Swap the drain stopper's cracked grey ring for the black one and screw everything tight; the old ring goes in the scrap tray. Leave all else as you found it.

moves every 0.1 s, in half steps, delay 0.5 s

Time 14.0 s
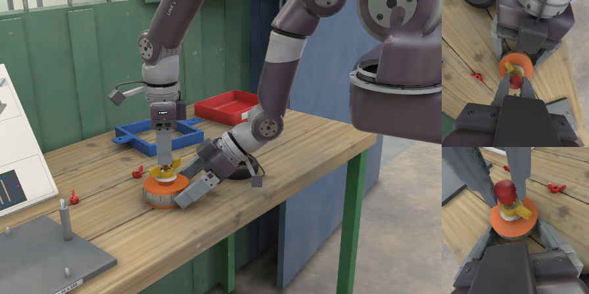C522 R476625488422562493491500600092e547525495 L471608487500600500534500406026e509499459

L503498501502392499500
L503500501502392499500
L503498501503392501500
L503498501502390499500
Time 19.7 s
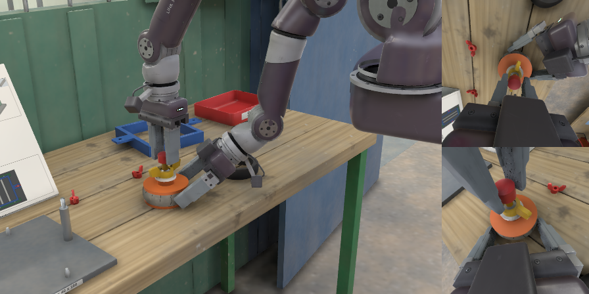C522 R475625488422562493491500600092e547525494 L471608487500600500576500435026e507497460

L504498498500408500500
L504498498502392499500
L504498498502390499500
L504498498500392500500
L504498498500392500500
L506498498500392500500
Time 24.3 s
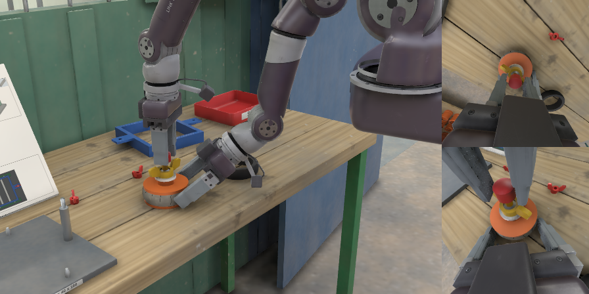C522 R475625488422562493491500600092e547525494 L472608487500600500543500590037e507496460

L502498499500606500500
L500498500501608502500
L500498500498600501500
L500500500498560501500
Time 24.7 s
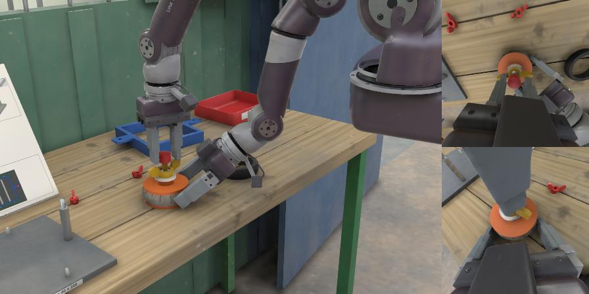C522 R475625488422562493491500600092e547525494 L472608487500600500596500529037e507496460

L501500502500520500500
hold
L502498499500500500463
Le508504492
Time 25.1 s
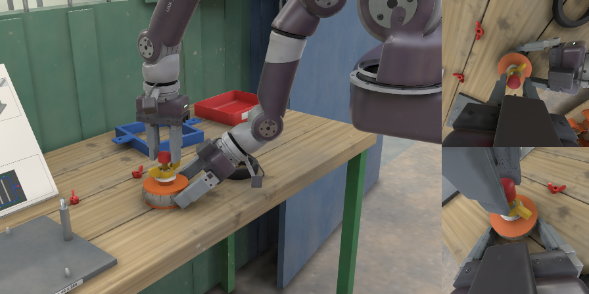C522 R475625488422562493491500600092e547525494 L472607487500600500586500449037e507496460

hold
hold
L504498498501492502500
L504498498500454500500
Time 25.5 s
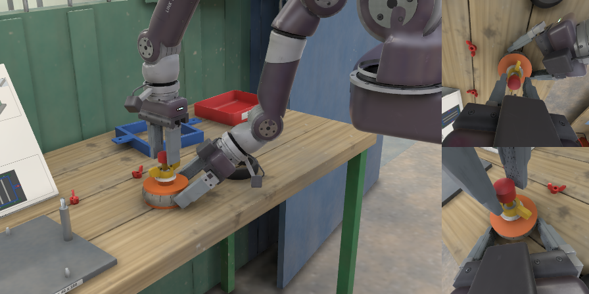C522 R475625488422562493491500600092e547525494 L472608487500600500576500435037e507496460

L504498498500412500500
L503498497502394499500
L503498497502392499500
L504498498500392500500
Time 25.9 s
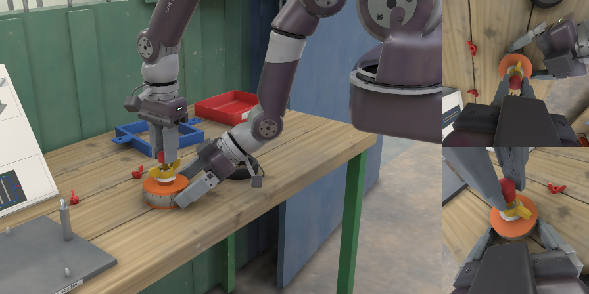C522 R475625488422562493491500600092e547525494 L471608488500600500576500435026e507496460

L506498498500390500500
L506498498502392499500
L506498498502390499500
L506498498502392499500
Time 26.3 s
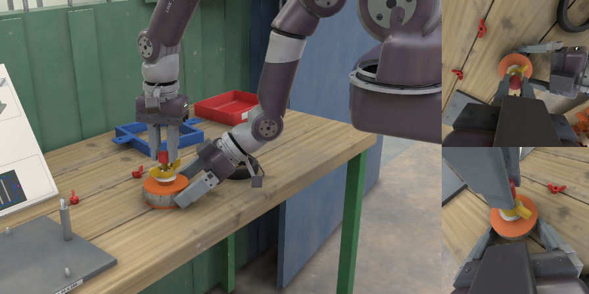C522 R475625488422562493490499600092e547525494 L471608488500600500600500494026e507496460

L506498498501390497500
L506498498501392497500
L506498499501392497500
L506498499502392499500
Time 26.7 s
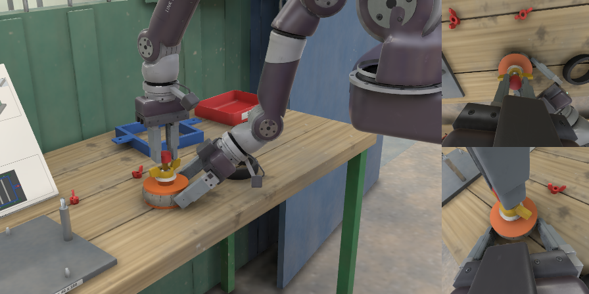C522 R475625488422562493490499600092e547525494 L471607487500600500572500569026e507496460

L506498499502390499500
L506498499502390499500
L506498499502390499500
L506498499504392498500
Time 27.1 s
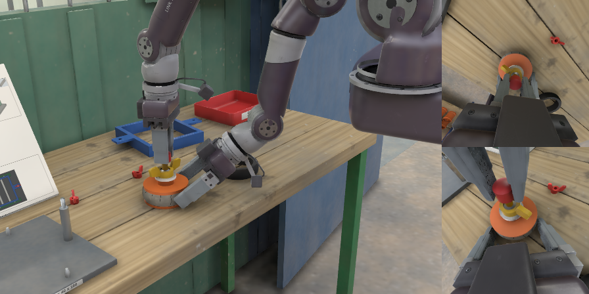C522 R475625488422562493491500600092e547525494 L471607487500600500498500600026e507496460

L504500500503392501500
L504500500502390499500
L504498500502390499500
L504498500501392502500
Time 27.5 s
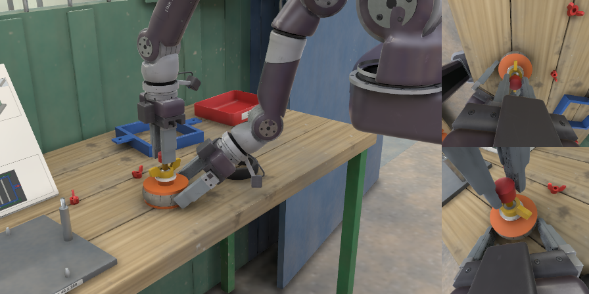C522 R475625488422562493491500600092e547525494 L471607487500600499425500566026e507496460

L504498500500398500500
L504498500500436500500
L504498500500476500511
hold
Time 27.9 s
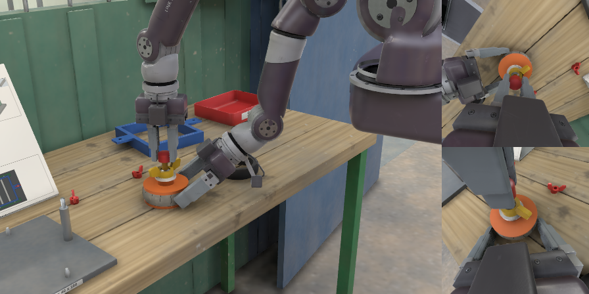C522 R475625488422562493491500600092e547525494 L471607487501600500401501489026e507496460

hold
hold
hold
hold
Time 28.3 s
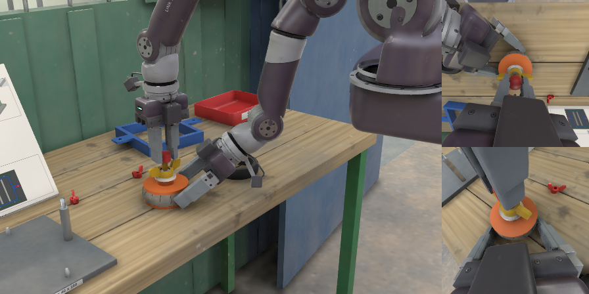C522 R475625488422562493491500600092e547525494 L471607487500600500423500436026e507496460

hold
L500500500
hold
hold
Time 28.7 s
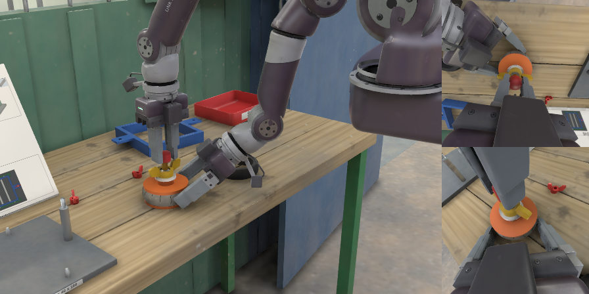C522 R475625488422562493491500600092e547525494 L472607487500600500424500435037e507496460

hold
hold
hold
L502500499
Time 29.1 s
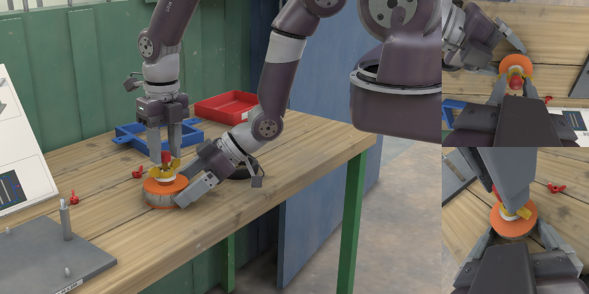C522 R475625488422562493491500600092e547525494 L472607487500600500424500435037e507496460

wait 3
L500500500500546500500
L500500500500592500500
L502498499500606500500
L502498499500608500500
L500498500500608500500
L500498500498606501500
L500498500499608503500
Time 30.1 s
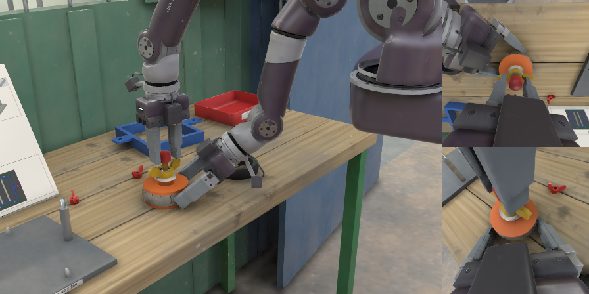C522 R475625488422562493491500600092e547525494 L472608487500600500410500456037e507496460

L502498499500608500500
L502498499500608500500
L502500499500606500500
L502500499498606501500
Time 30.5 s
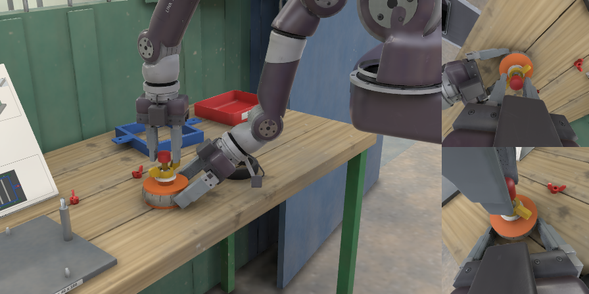C522 R475625488422562493491500600092e547525494 L472608487500600500407500536037e507496460

L502498499498608501500
L500498500498608501500
L500498500498606501500
L502500499498606501500
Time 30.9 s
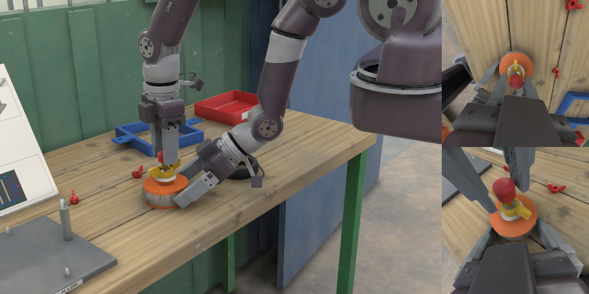C522 R475625488422562493491500600092e547525494 L472607487500600500454499589037e507496460

L502500499498606501500
L502498499497608499500
L502498499499606498500
L500498500500608500500
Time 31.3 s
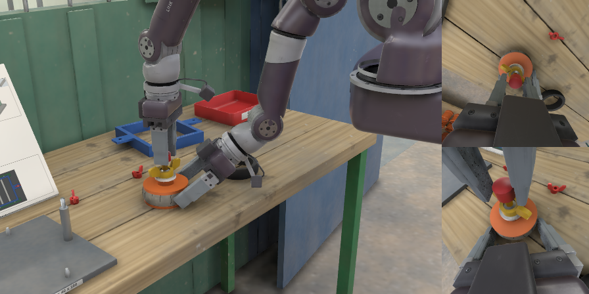C522 R475625488422562493491500600092e547525494 L472608487500600500544500590037e507496460

L500498500499606503500
L502498499498608501500
L502500499500600500500
L500500500500562500500
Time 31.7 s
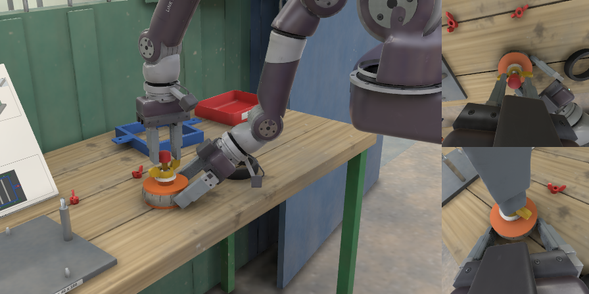C522 R475625488422562493491500600092e547525494 L472608487500600500596500528037e506496460

Le511508495
hold
L502498499500500500463
hold
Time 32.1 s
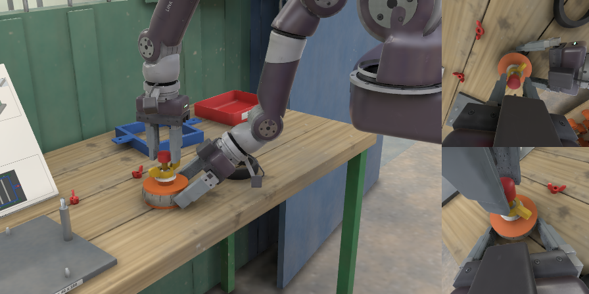C522 R475625488422562493491500600092e547525494 L472608487500600500586500450037e506496460

hold
hold
L504498498500492500500
L504498498500454500500
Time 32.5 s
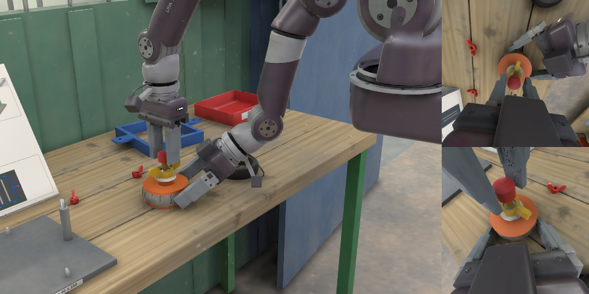C522 R475625488422562493491500600092e547525494 L472608487500600500576500435037e507496460

L504498498500414500500
L504498498500394500500
L504498498502390499500
L504498498502390499500
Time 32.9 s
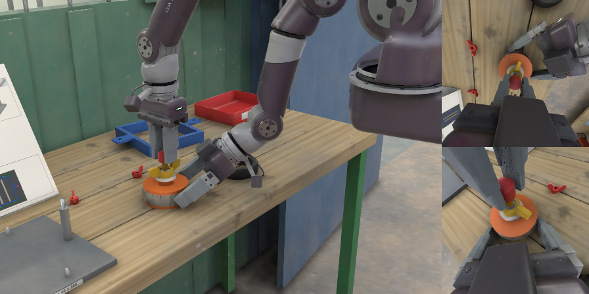C522 R475625488422562493490500600092e547525495 L471608487500600500576500435026e507496460

L506498498500392500500
L506498498500392500500
L506498498502390499500
L506498498502392499500
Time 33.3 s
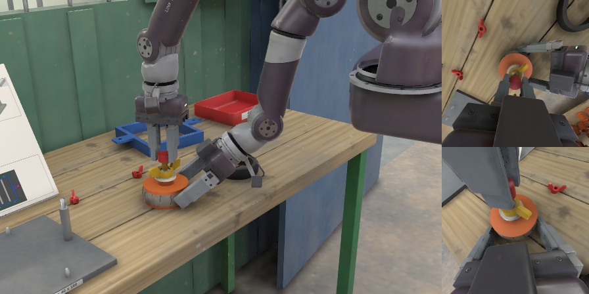C522 R475625488422562493490500600092e547525494 L471607487500600500600500494026e507496460

L506498498500390500500
L506498498501390497500
L504498498502392499500
L506498499502390499500
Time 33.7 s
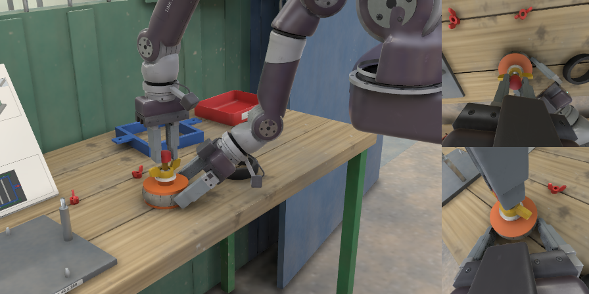C522 R475625488422562493491500600092e547525494 L471607487500600500572500569026e507496460

L506498499502390499500
L504498500502392499500
L504498500502392499500
L504498500502392499500
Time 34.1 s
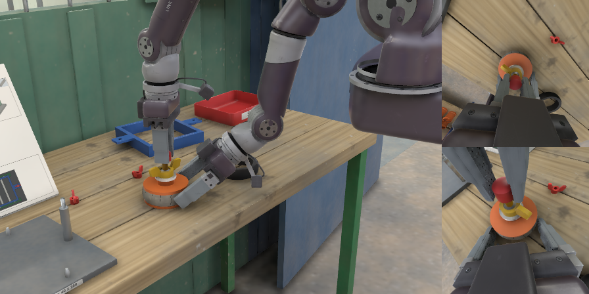C522 R475625488422562493491500600092e547525494 L471607487500600500498500600026e507496460

L504498500502392499500
L504498500502392499500
L504498500503390501500
L504498500503390501500
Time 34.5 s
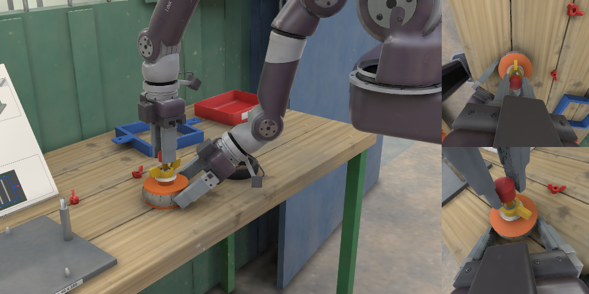C522 R475625488422562493491500600092e547525494 L471607487500600500425500566026e507496460

L504498498502400499500
L504496498499438498500
L504494498
L504494498500496500500
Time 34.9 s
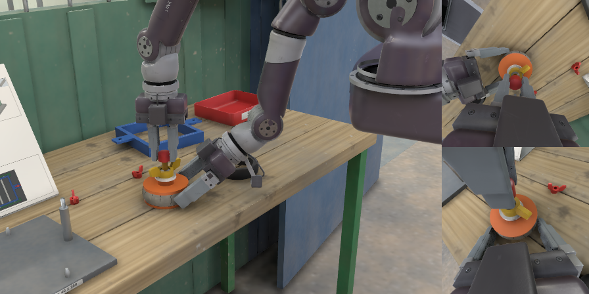C522 R475625488422562493491500600092e547525494 L471607487500600500401500490026e507496460

L502494499
hold
hold
hold
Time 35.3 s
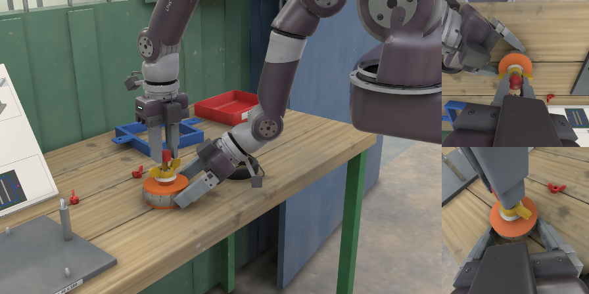C522 R475625488422562493491500600092e547525494 L472607487500600500423500437026e507495460

L498492496500502500500
L495486489
L486480473500506500500
L476480454500512500500
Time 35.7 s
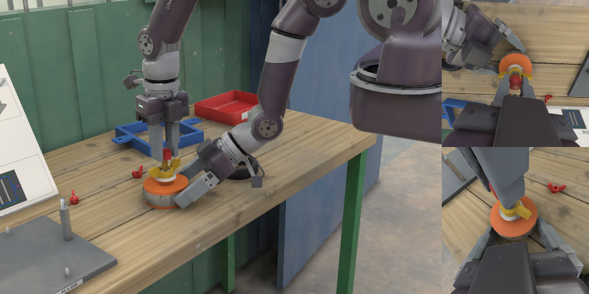C522 R475625488422562493491500600092e547525495 L472606487500600500423500436026e507495460

L467488438498516501500
L465502432498520501500
L469526443498526501500
L478548457498528501500
L486564471498530501500
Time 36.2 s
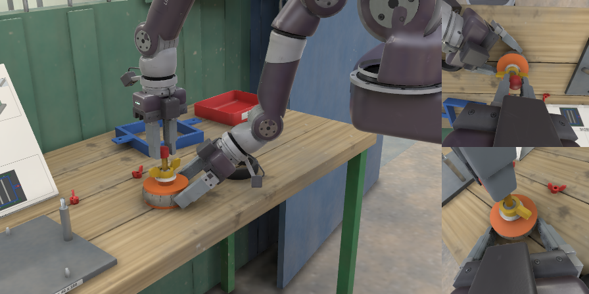C522 R475625488422562493491500600092e547525494 L469603483500600501421500439026e506491456

L490574482501532502500
L495574487501530502500
L496566491501526502500
L498550494501516502500
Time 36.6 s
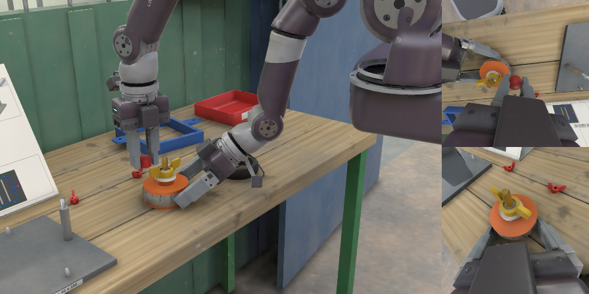C522 R475625488422562493491500600092e547525495 L463605471500600500413500451026e502493450

L499534498501508502500
L502520499
L502512499500502500516
hold
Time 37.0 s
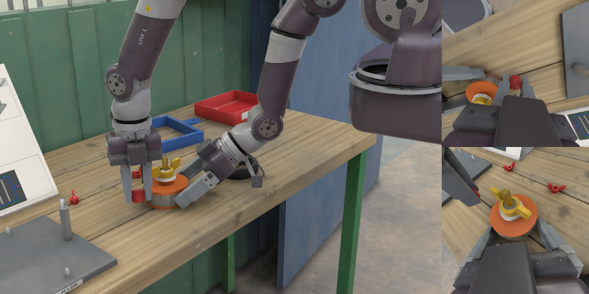C522 R475625488422562493491500600092e547525495 L460622465501600500403500475026e496509449

hold
hold
hold
hold
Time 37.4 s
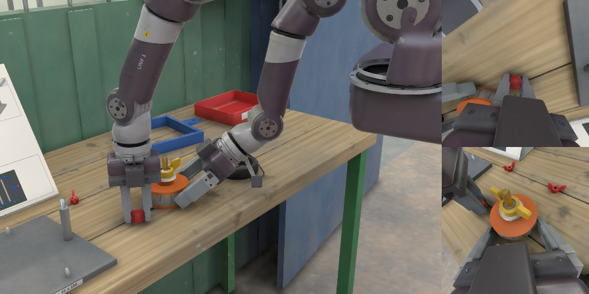C522 R475625488422562493491500600092e547525495 L460629465500600500402500481026e495514449

L501484502e508492499
L501468502e514480496
L503446501
L503430503500504500500
L507430510498514501500
L511438515497522499503
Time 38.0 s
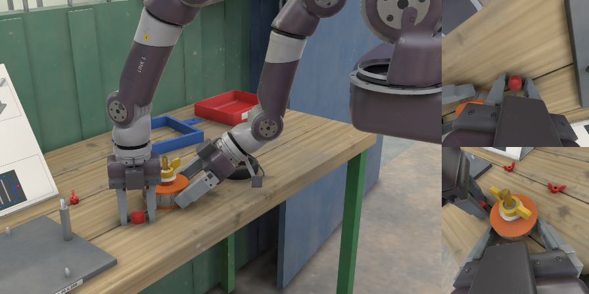C522 R475625488422562493491500600092e547525495 L460630465500600500402500482042e495514449

L513450521499528498500
L515462526500532500500
L517474530500534500500
L519484533499536498504
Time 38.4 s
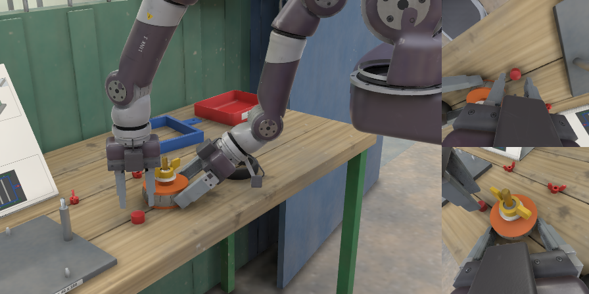C522 R475625488422562493491500600092e547525495 L460617465499600501401499484042e499502448

L521492534499534498500
L522494536500534500500
L523494538500534500500
L522492536500534500503
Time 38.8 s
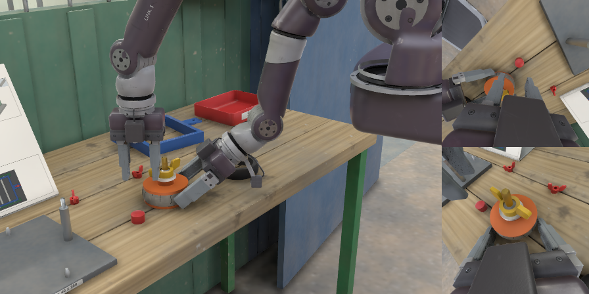C522 R475625488422562493491500600092e547525495 L463607470499600500400499507045e503495450

L521490534500534500500
L518490532500530500500
L512492523500520500500
L508496514502516499500
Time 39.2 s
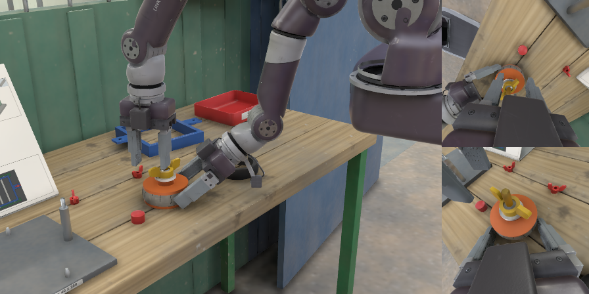C522 R475625488422562493491500600092e547525495 L467605478500600500406500533049e505494455

L505498507499532498500
L503498501499552498500
L502498499500576500500
L502498499500596500500
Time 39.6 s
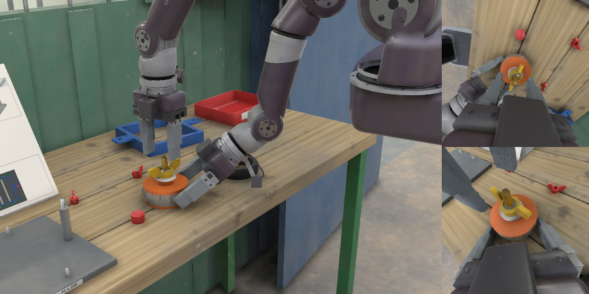C522 R475625488422562493491500600092e547525494 L471604486499600500416500555052e508493459

L500498500498604501500
L500500500498604501500
L502500499500604500500
L502498499500604500500
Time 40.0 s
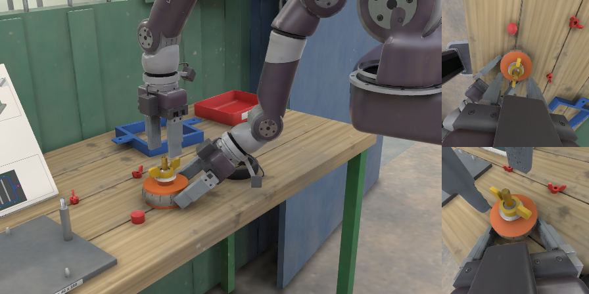C522 R475625488422562493491500600092e547525494 L472603487500600500438500578052e508493459

L502498499498604501500
L500500500498606501500
L500500500498606501500
L502498499498606501500
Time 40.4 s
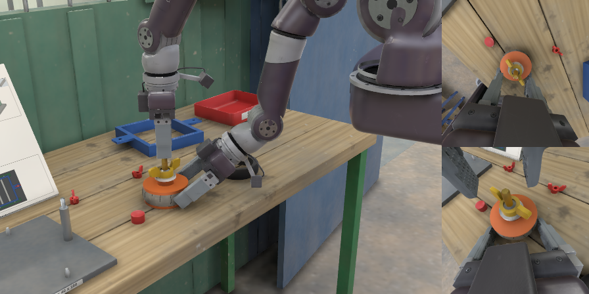C522 R475625488422562493491500600092e547525494 L472603487500600500512500599052e508493459

L503498501498604501500
L501498502498602501500
L502498499500584500500
L502498499500562500500
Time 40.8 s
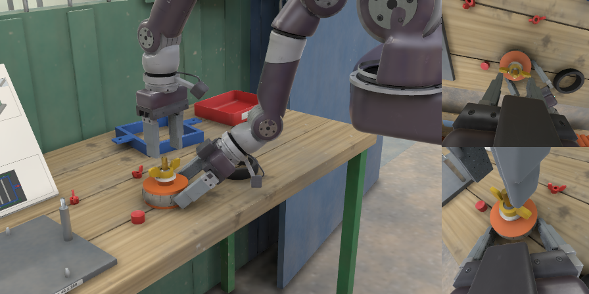C522 R475625488422562493491500600092e547525494 L472603487500600500580500559052e508493459

L500500500498534501500
hold
L502498499500502500500
hold
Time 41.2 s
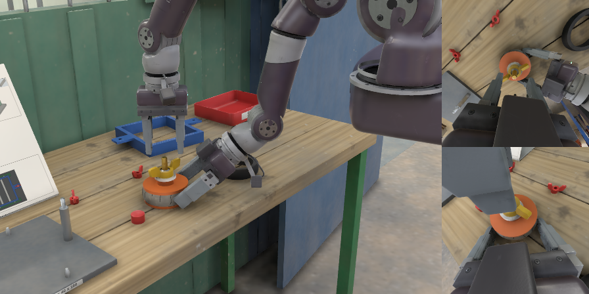C522 R475625488422562493491500600092e547525494 L472603487500600500599500486052e508493459

hold
L500506500500498500500
L500516500500496500497
L500526500
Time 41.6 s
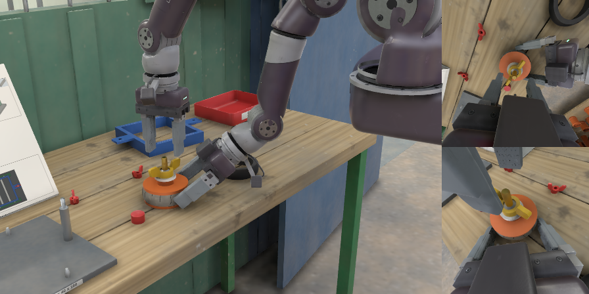C522 R475625488422562493491500600092e547525494 L472603487500600500594500465052e508493459

L500534500500498500500
L500534500
L501532502
L503524501
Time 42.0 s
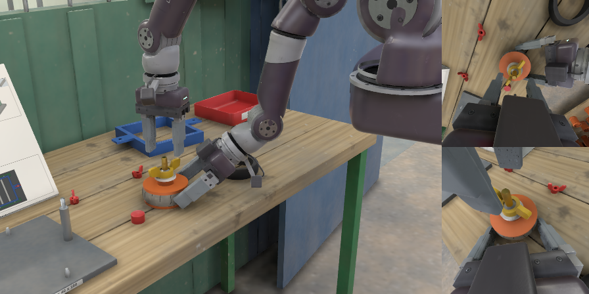C522 R475625488422562493491500600092e547525494 L472604487500600500594500465052e508494460

L502512499
L500504500
L500500500
hold
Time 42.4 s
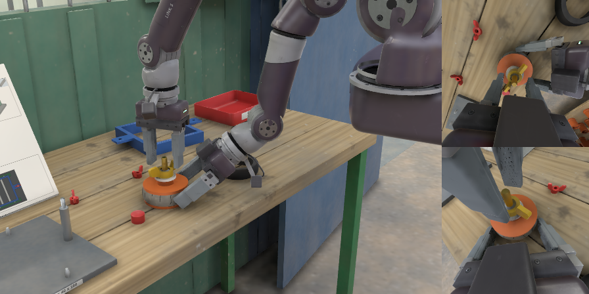C522 R475625488422562493491500600092e547525494 L471612487500600500594500467049e506501461

L502498499500498500460
L502498499500498500460
L500498500500500500460
L502500499500500500490
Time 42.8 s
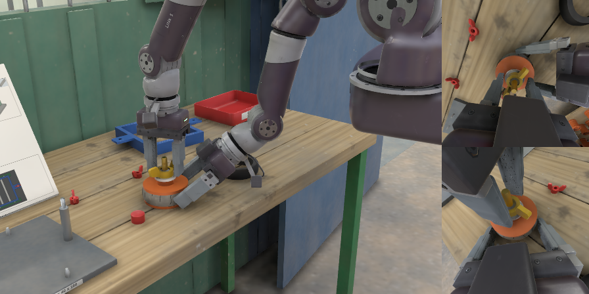C522 R475625488422562493491500600092e547525494 L471615487500600500594500467049e505502461

L502500499500500500490
L502500499500500500490
hold
hold
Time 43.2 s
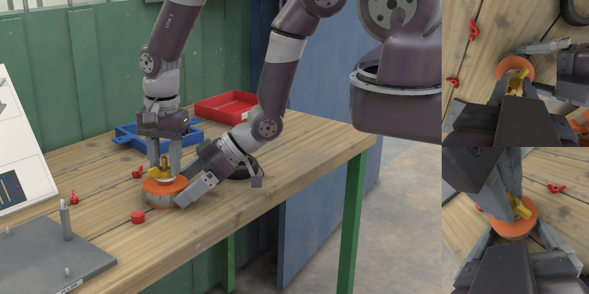C522 R475625488422562493491500600092e547525495 L471615487500600500594500467031e505502461

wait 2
L502504499
L502508499500492500500
L502508499500456500500
L502508499500414500500
L502508499502396499500
L502508499502396499500
L502508499500396500500
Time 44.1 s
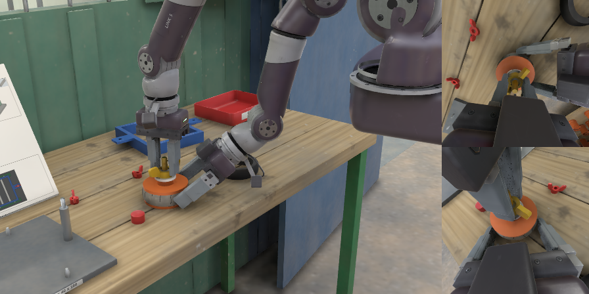C522 R475625488422562493491500600092e547525495 L471615487500600500595500468031e505502461

L502506499500396500500
L502506499502398499500
L502506499502396499500
L504506498502396499500
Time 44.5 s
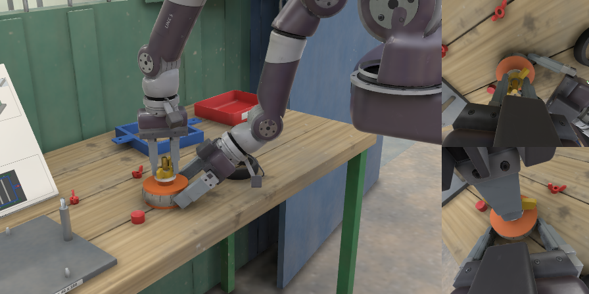C522 R475625488422562493491500600092e547525495 L471615487500600500596500528031e505502461

L504506500502396499500
L504504500502398499500
L504504500502396499500
L503504501502396499500
